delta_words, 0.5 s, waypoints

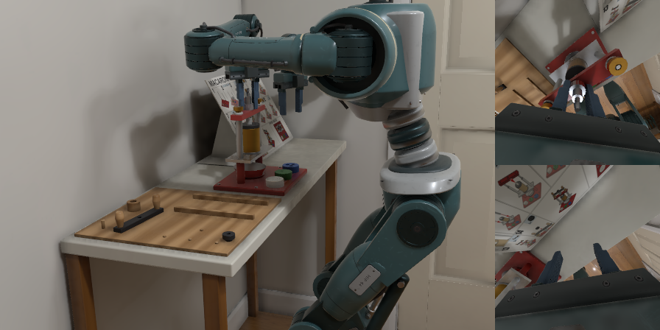R 130 303 1795, 0 100 0, 76 0 65, 59. L -5 240 1526, 0 100 0, 94 0 34, 28. Base. Camera 455, -1 26 97, 100 3 0

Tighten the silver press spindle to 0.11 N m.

R right 0 L right 1 cw 15 close 11 B500500500
